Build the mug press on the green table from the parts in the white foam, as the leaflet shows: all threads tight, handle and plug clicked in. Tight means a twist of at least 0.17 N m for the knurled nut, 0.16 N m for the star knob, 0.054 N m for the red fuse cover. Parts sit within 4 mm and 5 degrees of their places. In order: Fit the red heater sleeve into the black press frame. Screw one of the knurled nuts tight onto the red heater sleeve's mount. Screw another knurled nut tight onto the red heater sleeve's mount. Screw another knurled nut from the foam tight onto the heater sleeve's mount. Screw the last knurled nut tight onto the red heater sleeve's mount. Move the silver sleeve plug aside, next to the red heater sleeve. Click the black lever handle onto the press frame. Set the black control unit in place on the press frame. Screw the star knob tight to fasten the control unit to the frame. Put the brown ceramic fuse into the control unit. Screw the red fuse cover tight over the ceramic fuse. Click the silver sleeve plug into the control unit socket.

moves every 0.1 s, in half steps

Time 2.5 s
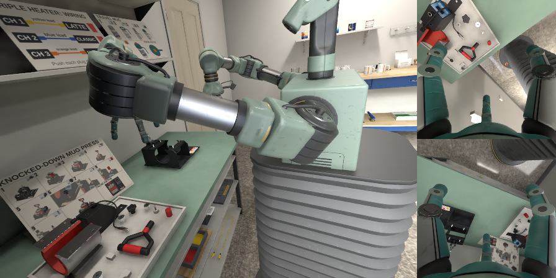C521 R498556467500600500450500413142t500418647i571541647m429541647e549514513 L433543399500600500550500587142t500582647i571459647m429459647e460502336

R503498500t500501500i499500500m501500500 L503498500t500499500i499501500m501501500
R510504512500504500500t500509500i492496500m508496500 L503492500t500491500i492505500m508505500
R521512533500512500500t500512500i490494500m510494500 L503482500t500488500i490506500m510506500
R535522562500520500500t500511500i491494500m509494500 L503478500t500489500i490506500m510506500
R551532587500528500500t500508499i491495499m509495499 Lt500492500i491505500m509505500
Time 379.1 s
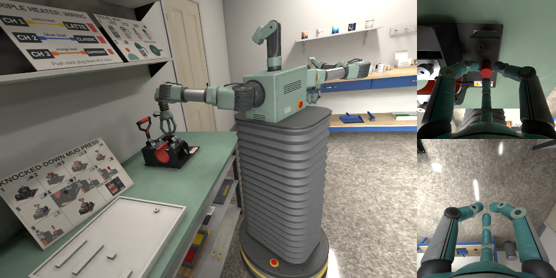C521 R674595599500600500442500581014t500485647i513508646m487507646e704542535 L417599559500600500475500597032t500524647i522488647m479488647e444529494

L500498497500354500500
L500498497500354500500
L501498496500356500500
L501498496500356500500
L501498496500356500500
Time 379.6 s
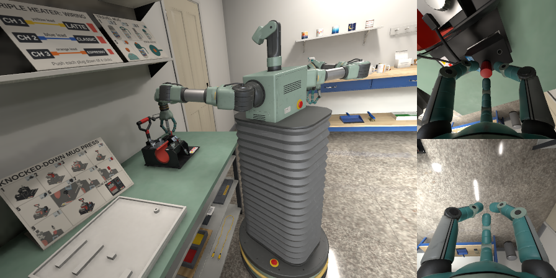C521 R674595599500600500442500581014t500485647i513508646m487507646e704542535 L417599559500600499403500526032t500524647i522488647m479488647e444529494

L500498497501356501500
L500498497501364501500
L500498497500402500500
hold
L500498497500480500500
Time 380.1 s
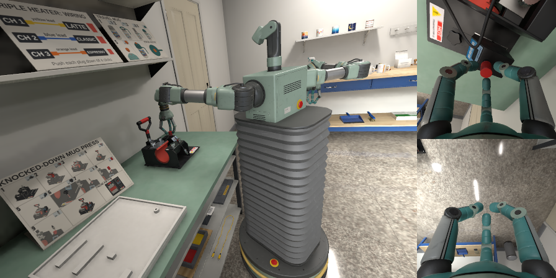C521 R674595599500600500442500581014t500485647i513508646m487507646e704542535 L417599559500600500416500446032t500524647i522488647m479488647e444530494

hold
hold
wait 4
L500500497
hold
hold
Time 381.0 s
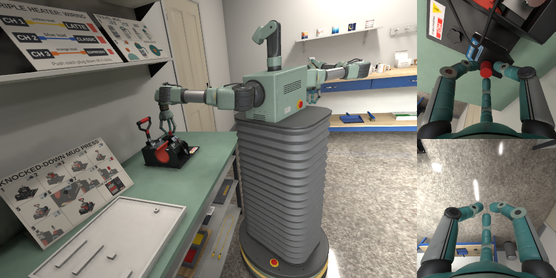C521 R674595599500600500442500581014t500485647i513508646m487507646e704542535 L417599559500600500417499444032t500524647i522488647m479488647e444531494

L500498497500502500500t500491500i492504500m508505500
L500498497500504500500t500488500i489506500m511506500
L500498497500506500500t500493500i493503500m506504500
L500498497501514499500t500496498i494503497m506503497
L500498497501550499500t500494496i490506494m508505495
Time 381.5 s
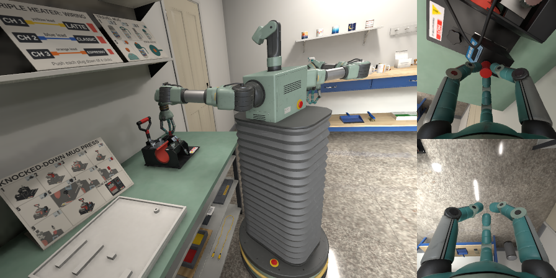C521 R674595599500600500442500581014t500485647i513508646m487507646e704542535 L417599559500600500415500447019t500517647i516491648m485491647e444531494

L500498497500592500500i492505495m507504496
L500496497500624500500t500495497
L501496496500638500500m507503496
L501496496500644500500t500494497i491506495m509504495
L500496497501644501500t500493497i490507495m510504495
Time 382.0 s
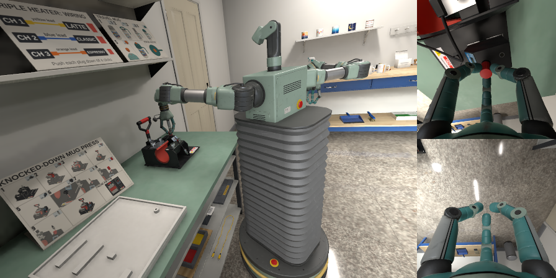C521 R674595599500600500442500581014t500485647i513508646m487507646e704542535 L417599559500600499403500526017t500516646i515491647m485492646e444530494

L500496497501644501500i490507494
L500496497500644500500
L498496496500644500500
L500496497500644500500
L500496497500644500500
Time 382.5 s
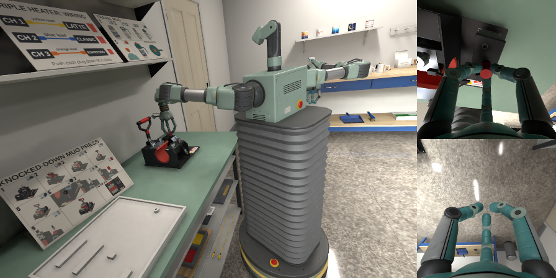C521 R674595599500600500442500581014t500485647i513508646m487507646e704542535 L417599559500600500474500597017t500516646i515491646m485492646e444529495

L500496497500644500500
L500496497500644500500
L500496497500644500500
L500496497500644500500
L500494497501644499500i491508495
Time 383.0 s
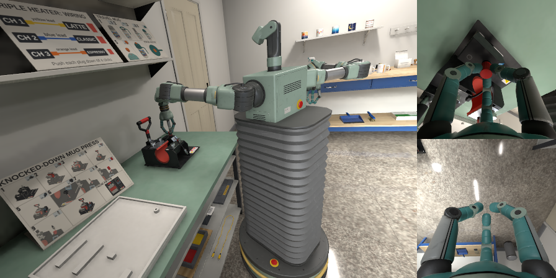C521 R674595599500600500442500581014t500485647i513508646m487507646e704542535 L417599559500600500571501570017t500516646i514491646m485493646e444528495

L500494497501644499500
L500494497500644500500t500494497i494508496m510501496
L500496497500644500500t500495498i496508497m509499497
L501496499500636500500i497510497m510497497
L500496497500598500500t500493497i496509496m513498495
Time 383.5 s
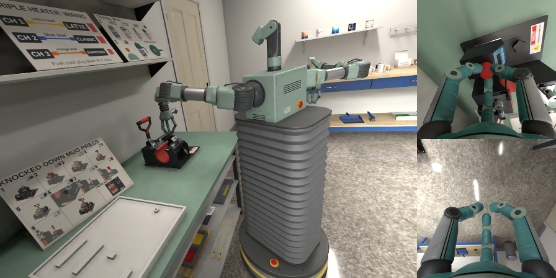C521 R674595599500600500442500581014t500485647i513508646m487507646e704542535 L417599559500600500597500475017t500517646i514491646m483494646e445527495

Li495509496m514498495
L500496497500520500500t500492496i494511495m514498495
hold
Li495512495m514497495
hold
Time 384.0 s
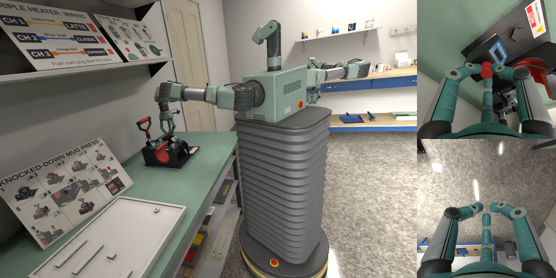C521 R674595599500600500442500581014t500485647i513508646m487507646e704542535 L417599559500600499589500454017t500517646i513491646m484494646e445527495

Lt500496498i497506498m506500498
Lt500499500i499500500m500501500
Lt500501500i501499500m497502500
Lt500502500i503498500m497500500
Lt500503500i504498500m496499500
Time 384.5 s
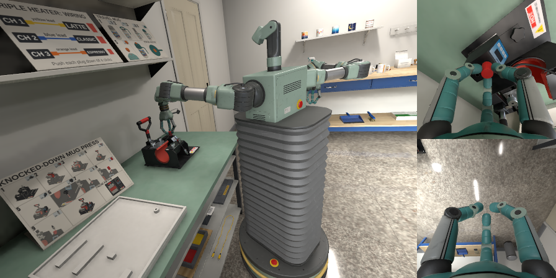C521 R674595599500600500442500581014t500485647i513508646m487507646e704542535 L417599559500600500588500453021t500519647i514490646m482492647e445527495

Lt500505499i506498500m496498499
Lt500504500m497497500
Lt500503500i504499500m499497500
hold
Lm500498500
L500488497
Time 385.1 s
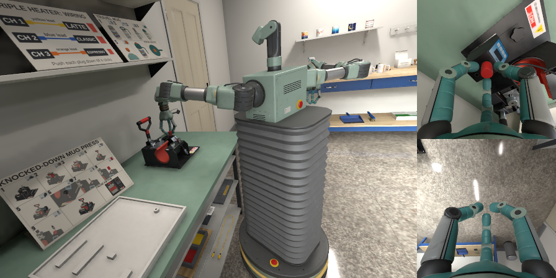C521 R674595599500600500442500581014t500485647i513508646m487507646e704542535 L417599559500600499588500453031t500524646i520487646m479489646e445527495

L500472497
L500456497
L501450496
L501456496
hold
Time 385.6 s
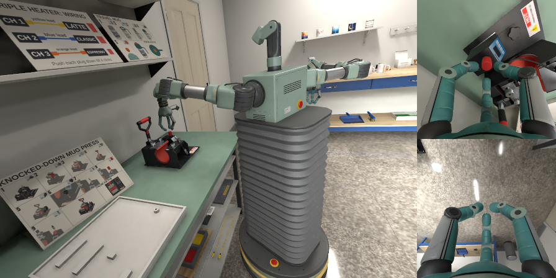C521 R674595599500600500442500581014t500485647i513508646m487507646e704542535 L417592559500600500588500453032t500524647i521487646m479488646e445523495

hold
hold
hold
L500488497t500492500i494504500m507504500
L500478497t500498500i499501500m501501500
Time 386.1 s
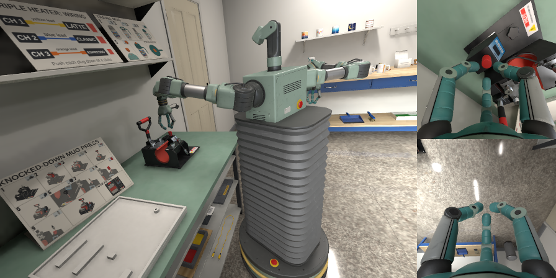C521 R674595599500600500442500581014t500485647i513508646m487507646e704542535 L417590559500600499588500453026t500521647i519489646m481489646e446522495

Lt500495498i494504498m506503498
Lt500495500i496503500m504502500
Lt500496501i497502501m503502501
L500496497t500497501i498501501m502501501
Lt500497500i497502500m504502500
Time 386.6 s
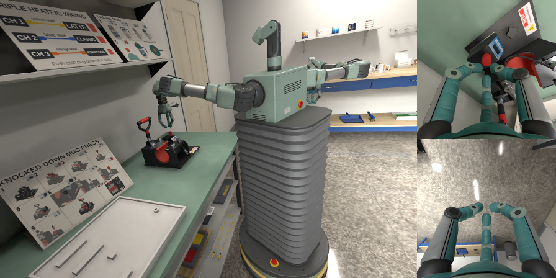C521 R674595599500600500442500581014t500485647i513508646m487507646e704542535 L417588559500600499588500453017t500516647i514491647m485492647e446521495

Lt500496498i496503498m504502498
Lt500499500i499501500m501501500 B501498500
Lt500496499i495503498m504503498 B505491500
Lt500500501i500500501m500500501 B510482500
L504500504500500500500t500498499i497502499m503501499 B514473499
